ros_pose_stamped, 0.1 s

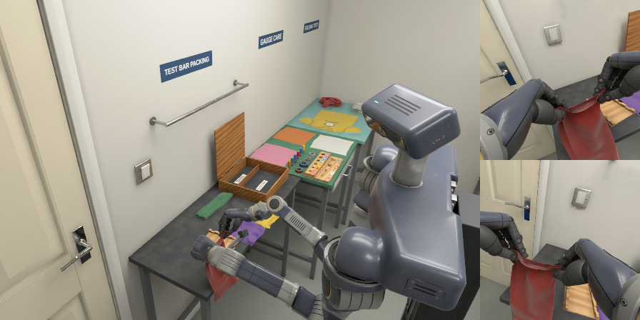R 576 -102 975, 33 46 -82, 94 -3 35, 0, tips 15 37 125, 21 50 126, 4 48 125, -12 47 122, -28 49 109. L 581 -2 975, 29 -48 -83, -93 4 -36, 0, tips 15 -39 125, 24 -49 125, 4 -48 126, -13 -47 122, -27 -49 110. Base. Camera 65 734 1831, 41 -78 -48, -88 -47 1
right_pose: {position: {x: 0.5763, y: -0.1015, z: 0.9751}, orientation: {x: -0.655, y: -0.695, z: -0.294, w: 0.043}}
right_gripper: {position: 0.0000}
right_thumb: {thumb_x: 0.0148, thumb_y: 0.0374, thumb_z: 0.1252}
right_index: {index_x: 0.0206, index_y: 0.0504, index_z: 0.1256}
right_middle: {middle_x: 0.0041, middle_y: 0.0480, middle_z: 0.1254}
right_ring: {ring_x: -0.0124, ring_y: 0.0470, ring_z: 0.1220}
right_little: {little_x: -0.0279, little_y: 0.0489, little_z: 0.1091}
left_pose: {position: {x: 0.5808, y: -0.0020, z: 0.9755}, orientation: {x: 0.629, y: -0.720, z: 0.290, w: 0.049}}
left_gripper: {position: 0.0000}
left_thumb: {thumb_x: 0.0145, thumb_y: -0.0386, thumb_z: 0.1253}
left_index: {index_x: 0.0242, index_y: -0.0485, index_z: 0.1252}
left_middle: {middle_x: 0.0038, middle_y: -0.0483, middle_z: 0.1259}
left_ring: {ring_x: -0.0128, ring_y: -0.0473, ring_z: 0.1219}
left_little: {little_x: -0.0273, little_y: -0.0489, little_z: 0.1095}
base: {forward: 0.0000, left: 0.0000, turn_left: 0.000}

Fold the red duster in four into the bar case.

right_pose: {position: {x: 0.5945, y: -0.1026, z: 0.9714}, orientation: {x: -0.656, y: -0.694, z: -0.294, w: 0.041}}
right_thumb: {thumb_x: 0.0172, thumb_y: 0.0612, thumb_z: 0.1155}
right_index: {index_x: 0.0195, index_y: 0.0364, index_z: 0.1200}
right_middle: {middle_x: 0.0046, middle_y: 0.0425, middle_z: 0.1223}
right_ring: {ring_x: -0.0124, ring_y: 0.0469, ring_z: 0.1220}
right_little: {little_x: -0.0278, little_y: 0.0496, little_z: 0.1091}
left_pose: {position: {x: 0.5990, y: -0.0030, z: 0.9717}, orientation: {x: 0.630, y: -0.719, z: 0.290, w: 0.047}}
left_thumb: {thumb_x: 0.0170, thumb_y: -0.0627, thumb_z: 0.1157}
left_index: {index_x: 0.0197, index_y: -0.0380, index_z: 0.1207}
left_middle: {middle_x: 0.0046, middle_y: -0.0412, middle_z: 0.1220}
left_ring: {ring_x: -0.0128, ring_y: -0.0476, ring_z: 0.1219}
left_little: {little_x: -0.0274, little_y: -0.0493, little_z: 0.1095}
base: {forward: 0.0000, left: 0.0001, turn_left: 0.000}
